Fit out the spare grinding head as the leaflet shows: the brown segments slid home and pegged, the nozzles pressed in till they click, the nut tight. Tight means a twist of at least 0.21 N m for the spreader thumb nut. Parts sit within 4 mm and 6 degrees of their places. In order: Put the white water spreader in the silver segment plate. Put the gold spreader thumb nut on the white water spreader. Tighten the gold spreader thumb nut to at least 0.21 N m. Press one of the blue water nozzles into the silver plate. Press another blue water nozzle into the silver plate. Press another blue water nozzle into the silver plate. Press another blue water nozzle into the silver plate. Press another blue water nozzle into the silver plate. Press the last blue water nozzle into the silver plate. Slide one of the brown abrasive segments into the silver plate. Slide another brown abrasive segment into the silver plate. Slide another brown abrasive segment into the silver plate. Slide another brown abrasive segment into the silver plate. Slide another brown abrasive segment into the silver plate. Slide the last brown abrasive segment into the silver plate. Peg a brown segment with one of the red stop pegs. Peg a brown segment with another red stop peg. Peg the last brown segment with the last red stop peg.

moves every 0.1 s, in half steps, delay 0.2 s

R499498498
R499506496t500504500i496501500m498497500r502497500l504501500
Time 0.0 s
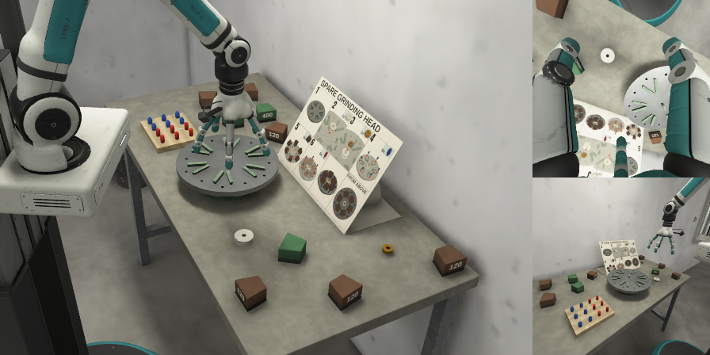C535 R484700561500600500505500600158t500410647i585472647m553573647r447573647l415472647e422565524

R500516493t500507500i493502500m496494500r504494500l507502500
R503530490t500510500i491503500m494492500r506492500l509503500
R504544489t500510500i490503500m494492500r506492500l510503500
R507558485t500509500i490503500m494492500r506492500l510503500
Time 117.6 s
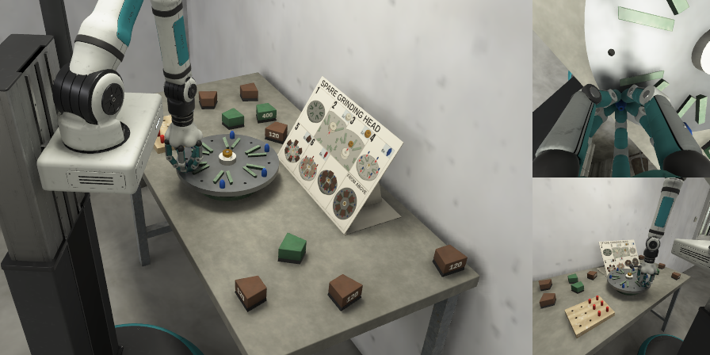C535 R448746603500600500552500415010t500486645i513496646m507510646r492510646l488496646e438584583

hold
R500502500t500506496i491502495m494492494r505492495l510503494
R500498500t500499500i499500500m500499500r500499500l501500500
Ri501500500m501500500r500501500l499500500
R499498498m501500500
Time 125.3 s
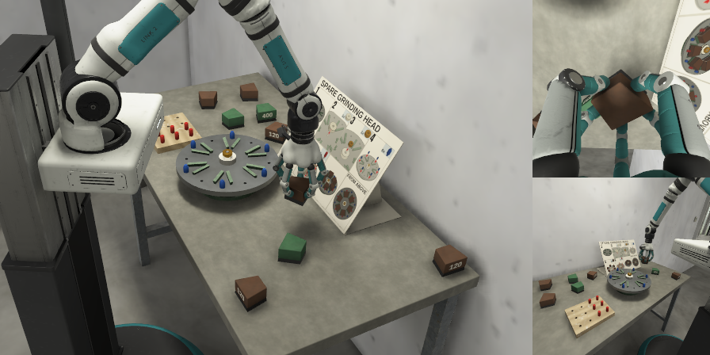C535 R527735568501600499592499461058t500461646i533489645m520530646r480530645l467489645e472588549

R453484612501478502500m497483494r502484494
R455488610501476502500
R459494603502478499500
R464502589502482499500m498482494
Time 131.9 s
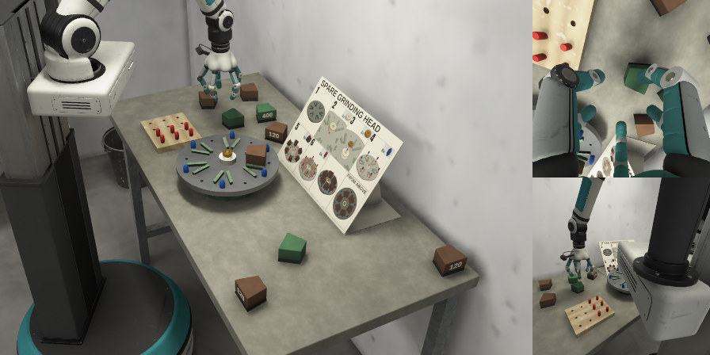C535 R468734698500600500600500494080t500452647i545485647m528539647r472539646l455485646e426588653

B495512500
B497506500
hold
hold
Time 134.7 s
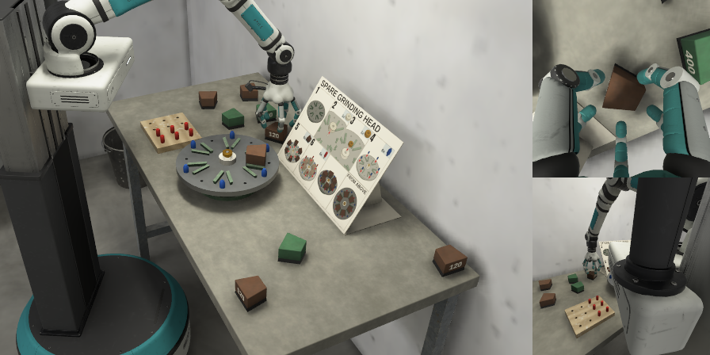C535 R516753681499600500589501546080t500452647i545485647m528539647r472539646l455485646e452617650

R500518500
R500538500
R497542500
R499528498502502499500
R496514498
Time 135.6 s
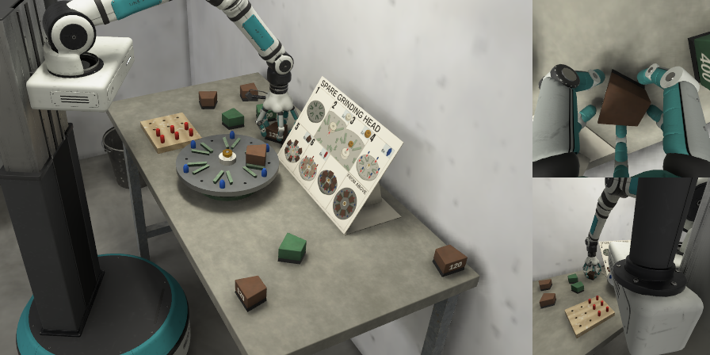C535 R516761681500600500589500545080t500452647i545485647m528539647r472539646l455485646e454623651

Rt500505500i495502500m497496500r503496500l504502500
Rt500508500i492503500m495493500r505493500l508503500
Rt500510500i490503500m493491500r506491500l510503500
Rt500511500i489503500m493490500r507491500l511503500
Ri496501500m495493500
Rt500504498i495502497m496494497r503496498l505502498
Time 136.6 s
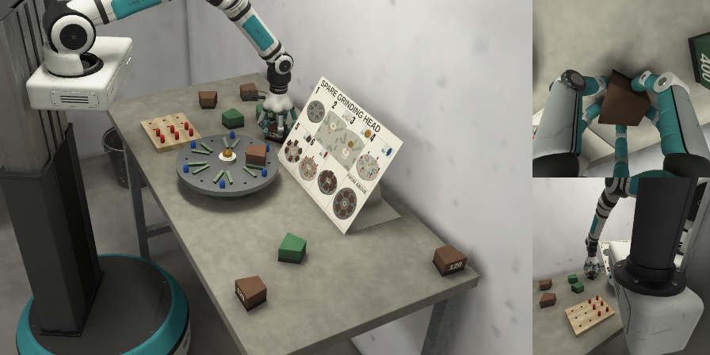C535 R516761681500600500589500545059t500462647i533489646m523531647r479529646l465488646e454623651

R487420490i485505494
R476402478
R457400459l514509494
R440412440500502500500
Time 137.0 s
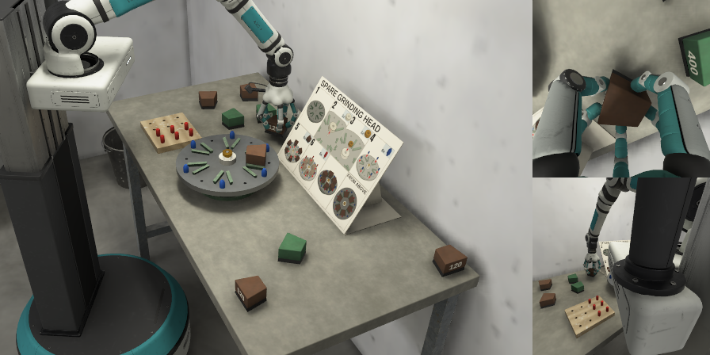C535 R515752680500600500589500545058t500463646i533489645m523531646r479528645l466487645e451615650

R429434423500504500500
R421454414498504501500
R420472405498504501500
R423482403498504501500
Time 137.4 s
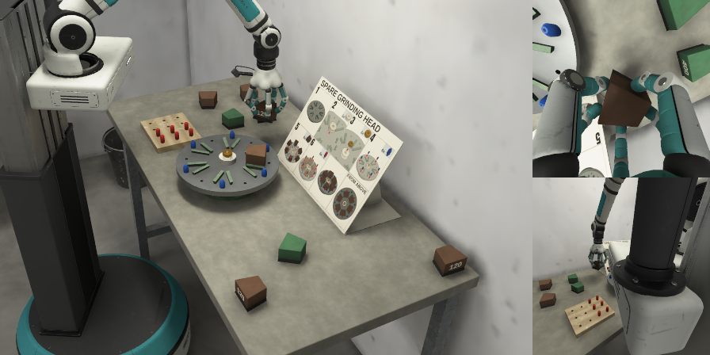C535 R504734669501600501590499544058t500463646i533490645m523531646r479528645l466488645e442594642

R425488399498504501500
R427488397500504500500r510488494l513510494
R432486394500504500500
R436486393498504501500
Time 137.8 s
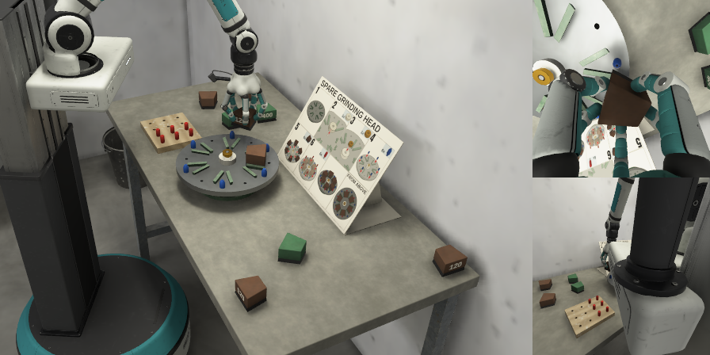C535 R487730648500600500591499541058t500463646i533490645m523531646r479528645l466488645e433582632

R441488390498504501500
R444488387
R448490386498504501500
R452498388498504501500
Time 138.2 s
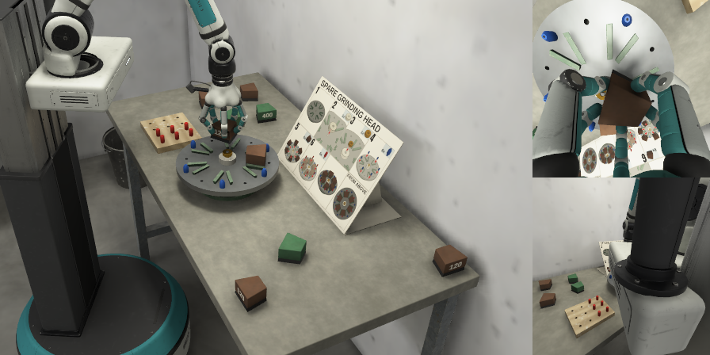C535 R473728625501600500592499538058t500463646i533490645m523531646r480529645l466488645e426575620

R461508397498504501500
R470518413
R479532438
R486542461m488483492l513511494
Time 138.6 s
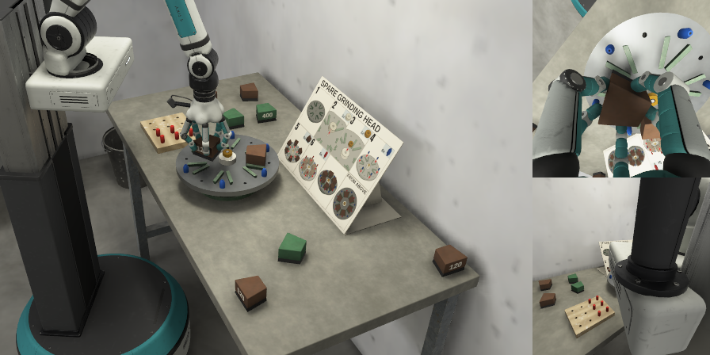C535 R463728602500600501593500536058t500463646i533490645m523531646r480529645l466488645e422572607

R495540479
R500528493
R500514500499502498500
hold
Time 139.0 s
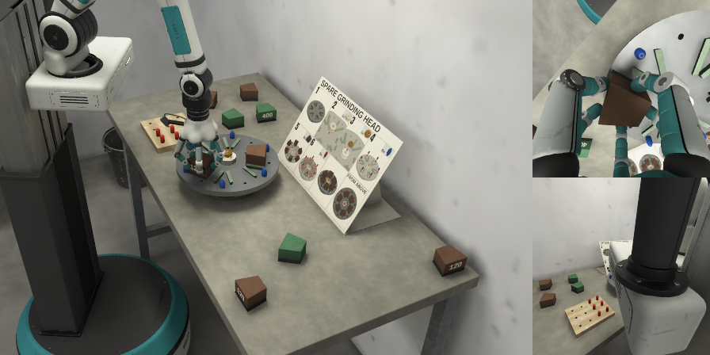C535 R460737592500600500593500536058t500463646i533490645m523531646r480529645l466489645e430578600

hold
hold
R497506500i486505495r509487494
R497516500500502500500
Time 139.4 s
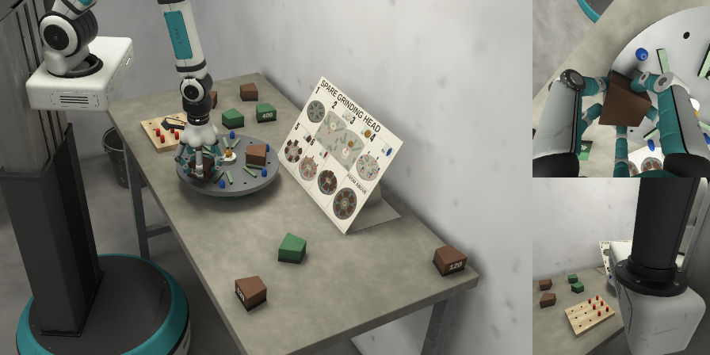C535 R460739592500600500594500535058t500463646i533490645m524531646r480529645l466489645e430579600

R498516501
R500510503
R504504509
R510500517
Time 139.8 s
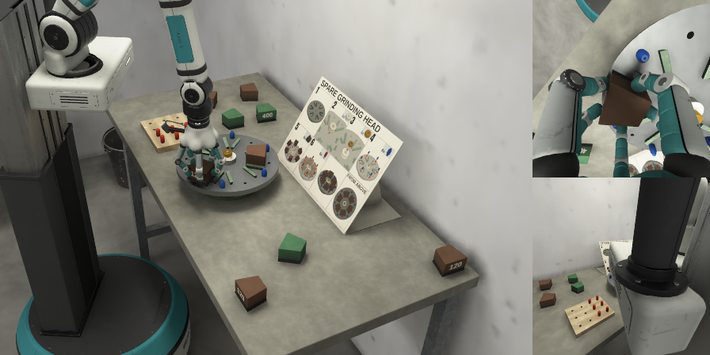C535 R460742592500600500594500534058t500463646i533490646m524531646r480529645l466489645e433581600

R514498522
R515496524
R513496520
R509498518
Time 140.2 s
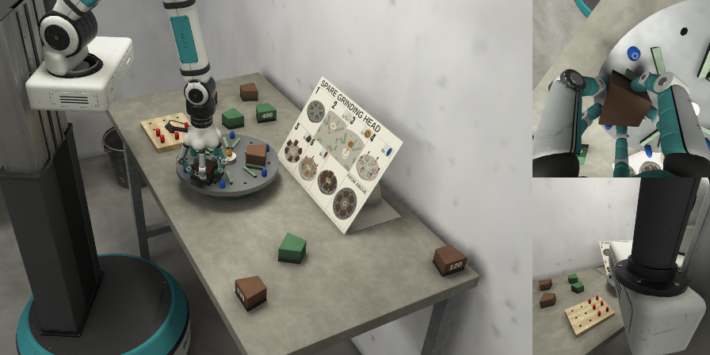C535 R462743596500600500594500534058t500463646i533490646m524531646r480529645l466489645e435582602

R507498512
R505496506i486506495m486482491r508487494
hold
hold
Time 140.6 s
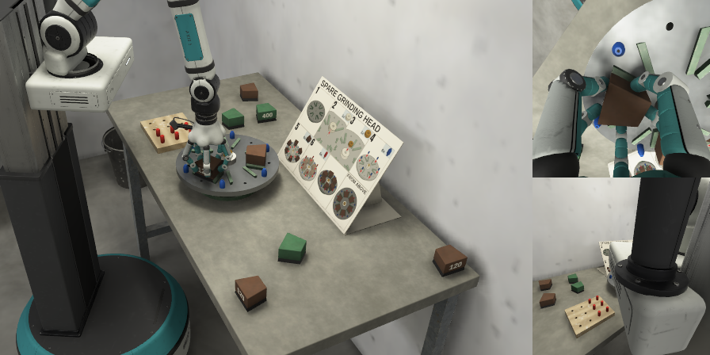C535 R465743599500600500594500534058t500463646i533489645m523531646r479529645l466488645e436582604

R501498502t500506498i493503498m493491497r505493498l507506498
R500498500t500501500i500500501m501500500r501500500l500501500
R499498498t500499500i501500500r500501500l499500500
R498498497m501501500
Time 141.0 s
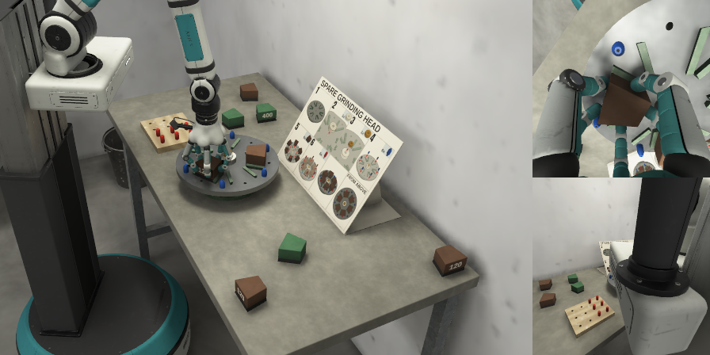C535 R465743600500600500594500534059t500462646i533489646m523531646r479529646l465488646e436583605

Rt500499500i501500500r500501500l499501500
R496492498i501500500m500501500r499501500
R497468500t500495500i505499500m502504500r497504500l495499500
R498442497t500490500i510497500m505508500r494507500l490498500
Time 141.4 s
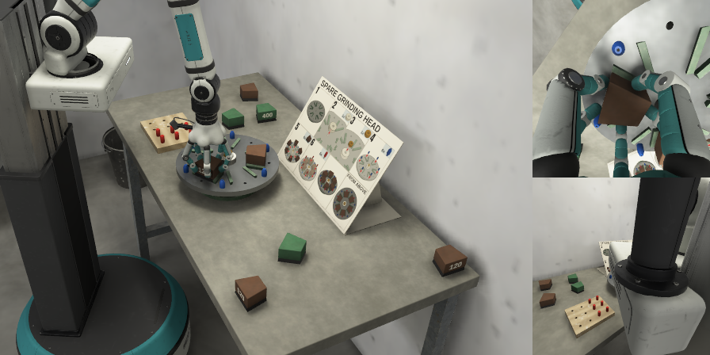C535 R465743599500600500594500534062t500460646i535488646m525532646r478530646l464487646e436582604

R500420487500502500500t500492500r495507500l492498500
R507418470501506502500t500496500m502503500
R521454430501510502500i503499500
R532498392500514500500
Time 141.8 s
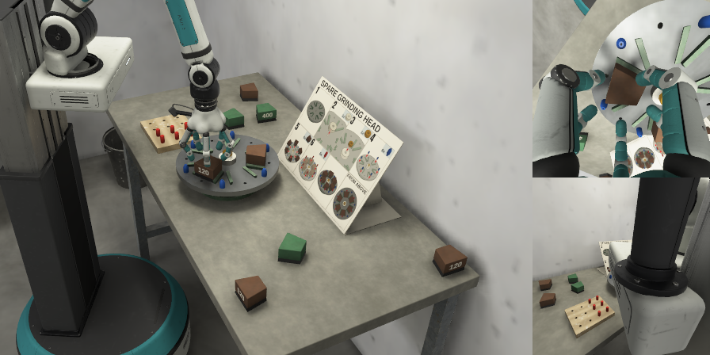C535 R465729598501600500594500533079t500452646i543486646m529539647r473537646l456486646e426575605

R539524374500518500500
R539532374500518500500
R537532375500516500500
R536532377497518500500
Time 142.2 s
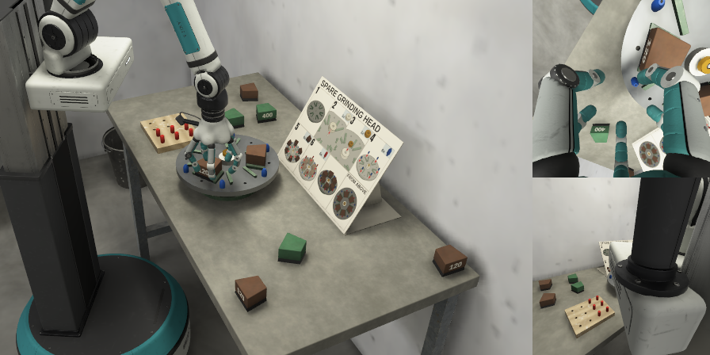C535 R474730572500600501598500521080t500452646i545485646m528539647r472538646l455485646e427579592

R536532377497518500500
R537532378499518498500
R538532377499518498500
R536532377497516500500
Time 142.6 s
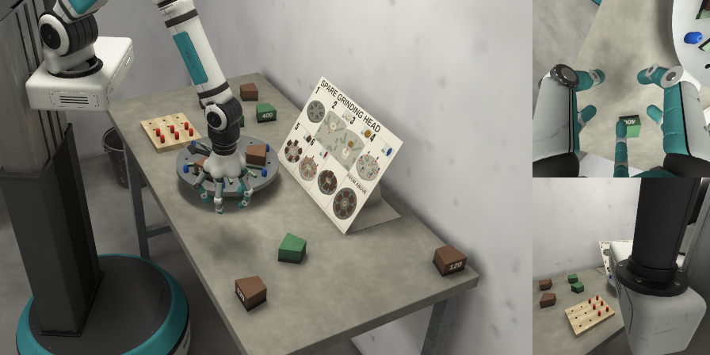C535 R481736549500600501600500510080t500452646i545485646m528539647r472538646l455485646e432587581

R535532379497516500500
R536530381499516498500
R534530391499516498500
R529528404497514500500
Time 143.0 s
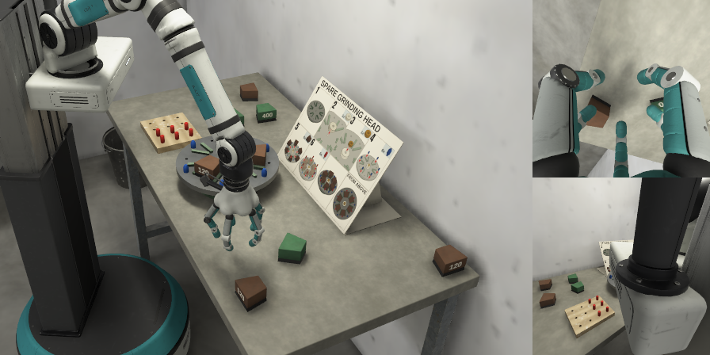C535 R489743522500600501600500497080t500452646i545485646m528539647r472538646l455485646e436602567

R525526422497512500500
R519522439499510498500
R514520458499506498500
R508518474497504500500
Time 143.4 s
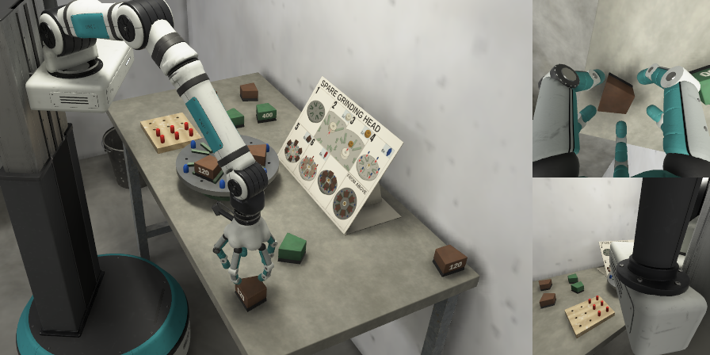C535 R495749502500600501599500487080t500452646i545485646m528539647r472538646l455485646e438620557

R503510490
hold
hold
hold
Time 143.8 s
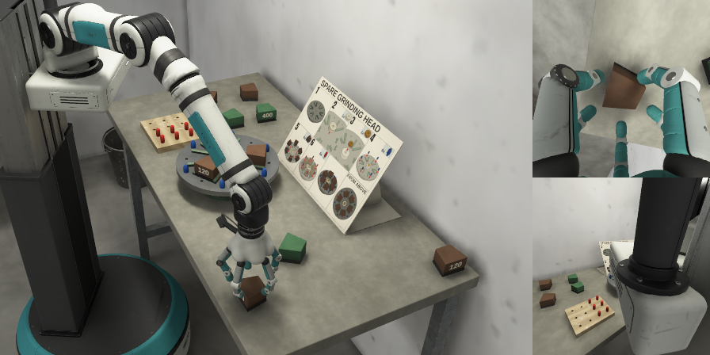C535 R497753497500600500599500484080t500452646i545485646m528539647r472538646l455485646e439628554

R498498501
R498508501
R498528504
R498540504
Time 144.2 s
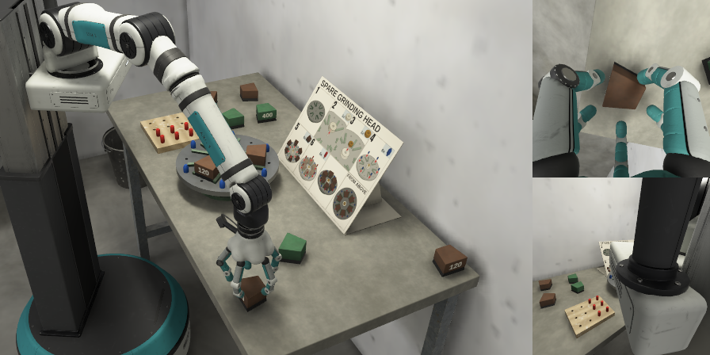C535 R497754497500600500599500484080t500452646i545485646m528539647r472538646l455485646e439629554

R498534501
R497520502
R497506502
hold
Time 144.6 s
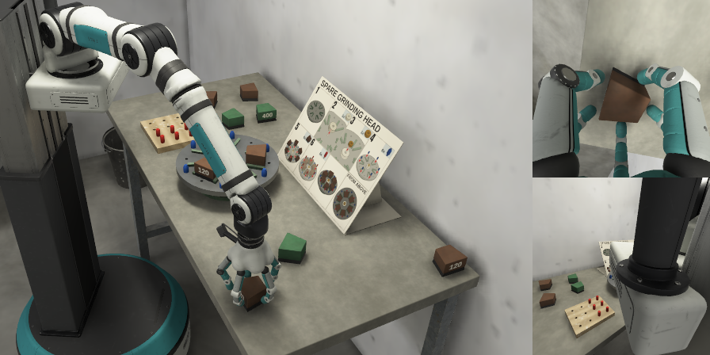C535 R497761497500600500599500484080t500452646i545485646m528539647r472538646l455485646e439634553

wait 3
R500498503
hold
R500496503
hold
R498496501502498499500
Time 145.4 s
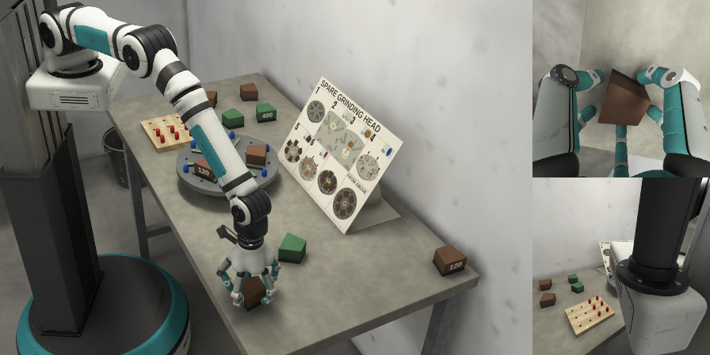C535 R497761497500600500599500484080t500452646i545485646m528539647r472538646l455485646e440635553

Rt500501500i499500500m499499500r500499500l501500500
R497498502500500500500t500505500i495501500m497496500r502496500l504501500
Rt500508500i492503500m495493500r505494500l508503500
Rt500511500i490503500m493491500r506492500l510503500
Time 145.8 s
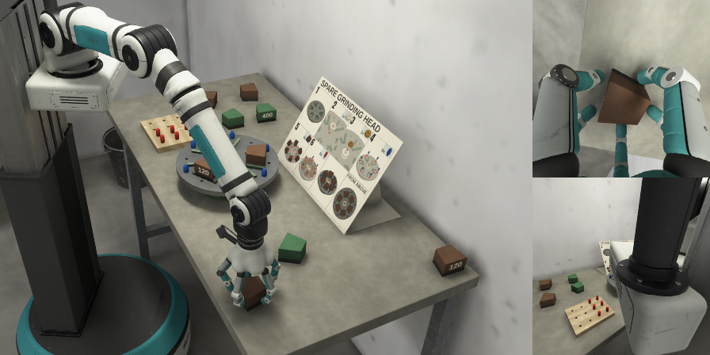C535 R497761497500600501599500485079t500452646i545485646m528538647r472538646l455485646e439635553

Rt500511500i489504500m493491500r507491500l510504500
Rt500511500i490503500m493491500r506491500l510503500
Rt500504498i496501498m496494497r502497498l505502498
Rt500508496i490503495m491487494r506492496l512504495
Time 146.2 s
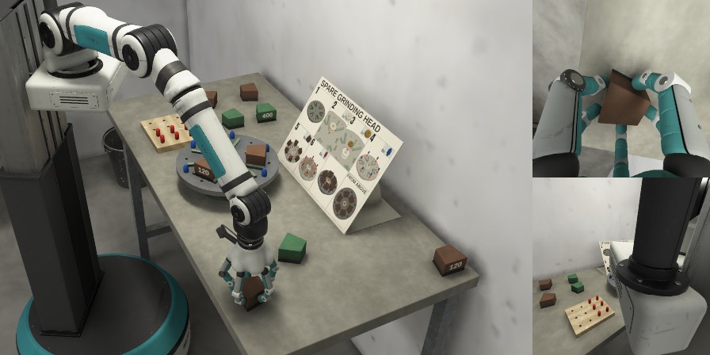C535 R497761497500600500599500485060t500462647i534489647m523532647r478530646l463488647e439635553

R500496503t500513493i484505492m487482490r510486492l517507492
R498470501r510487493
R500440503i485505494l515508494
R498412514500494500500t500512496m488483492r509488494
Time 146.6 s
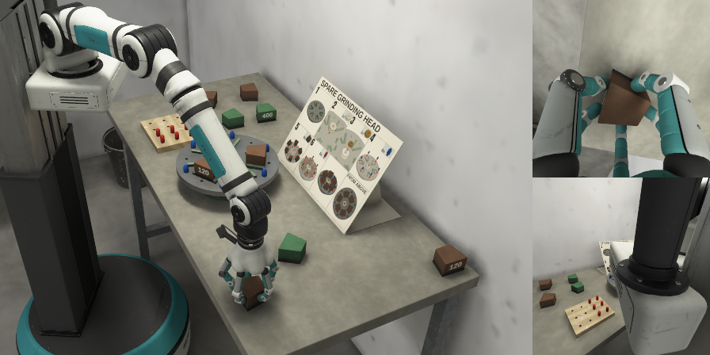C535 R497761498500600501599500485058t500463646i533489645m523531647r479529645l466487646e439635553

R496404535500484500500
R494426576500464500500
R492458613500446500500
R490476632500438500500m488482492r510488494l514509494
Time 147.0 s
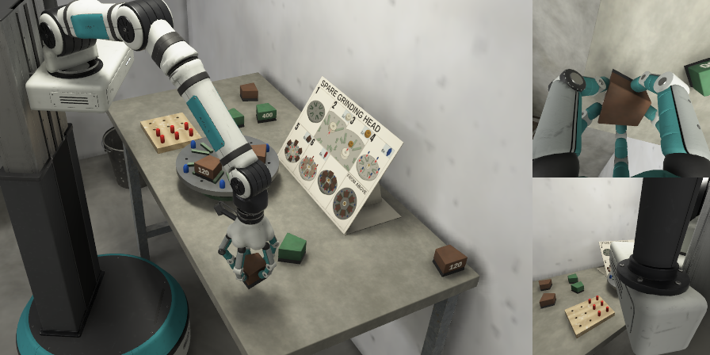C535 R496742505501600500600499499058t500463646i533489645m522531647r479528645l466487646e438615559

R490478632500438500500
R489482633501438502500
R490482632501438502500
R490482632501438502500
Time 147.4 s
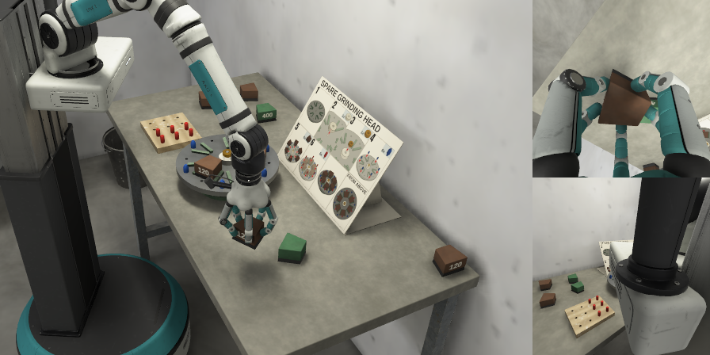C535 R495739530501600500592500539058t500463646i533489645m523531647r479529645l466488646e438603569

R489482630501436502500
R489484630502436499500m489482492l514510494
R489484627502440499500
R491486619501444502500
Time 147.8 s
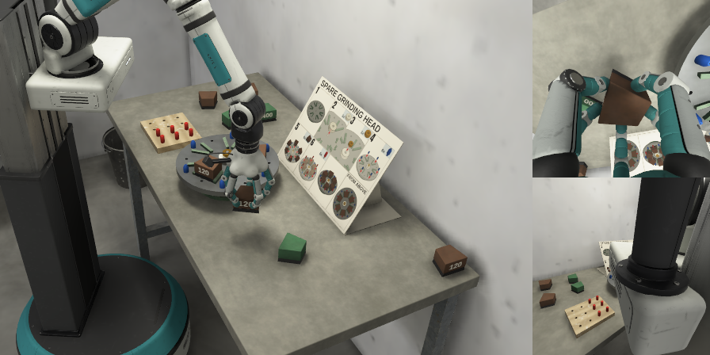C535 R493735562500600500559500581058t500463646i533489645m523531647r480529645l466488645e438590587

R491490606501450502500
R493498588503458500500
R494506566502466499500
R496516538502482499500
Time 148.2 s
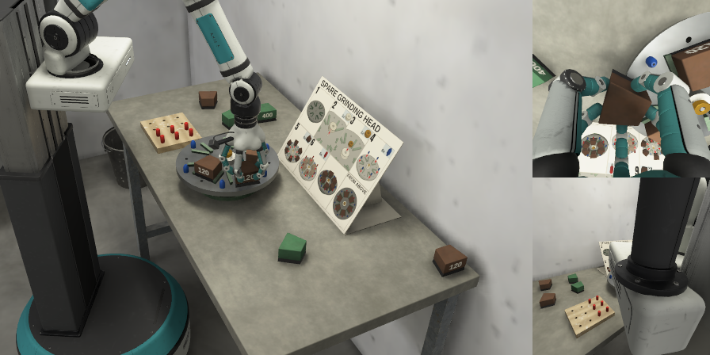C535 R492734584500600500528501596058t500463646i533489645m523531647r480529645l466488645e438586597

R497522512
R499514498
R498504497500500500500
hold
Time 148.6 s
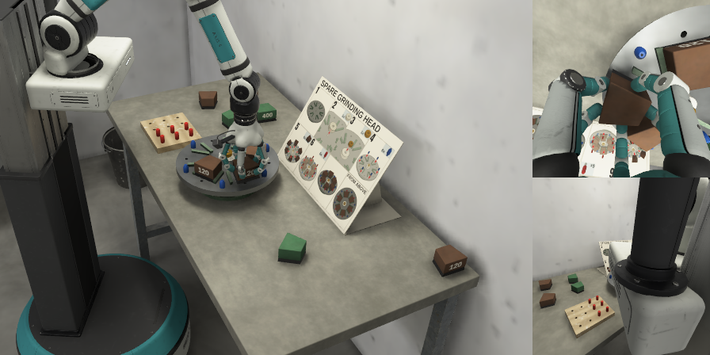C535 R491738591500600500517500599058t500463646i533489645m524531647r480529645l466488645e440587601

Ri486506494m487482491l513510494
hold
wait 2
R498498497
hold
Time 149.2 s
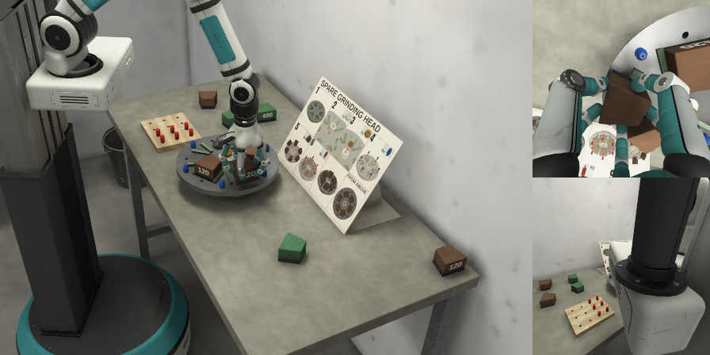C535 R491738591500600500517500599058t500464646i533490645m523531646r480529645l466489645e441588601

R499496498
hold
hold
R496506498
R496516498500502500500
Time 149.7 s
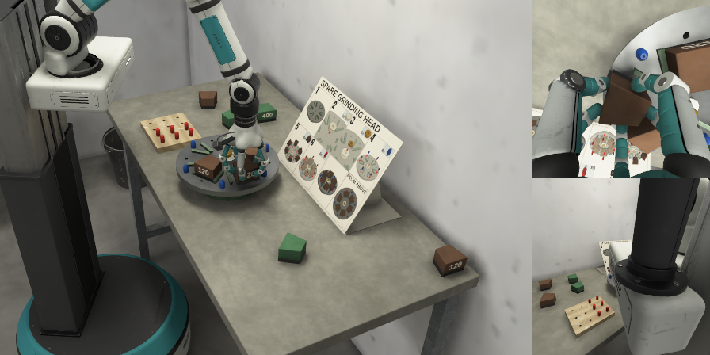C535 R491739590500600500517500599058t500464646i533490645m523531646r480529645l466489645e441588601

R497516500
R497510502
R491504512r508487494l512511494
R487500520
